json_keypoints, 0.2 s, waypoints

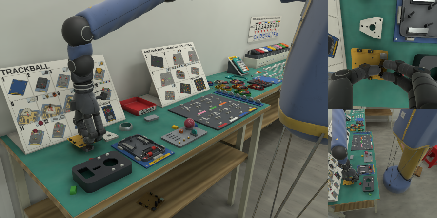R 741 124 34, 0 -1 -100, -95 33 0, 3, tips 0 -15 158, 15 11 160, -15 11 159. Camera 165 733 483, 40 -83 -38, -90 -44 3
{"arm": {"points": [741.1, 125.3, 154.0, 752.2, 120.4, 34.0, 730.1, 128.0, 34.0], "thumb": [0.0, -15.2, 158.1], "index": [15.2, 10.7, 159.6], "middle": [-15.2, 10.6, 159.3]}}

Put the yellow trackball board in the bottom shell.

{"arm": {"points": [707.7, 109.1, 170.3, 718.5, 104.7, 50.4, 699.6, 111.3, 50.2], "thumb": [0.0, -9.4, 154.7], "index": [15.2, 5.3, 157.0], "middle": [-15.2, 6.3, 157.3]}}
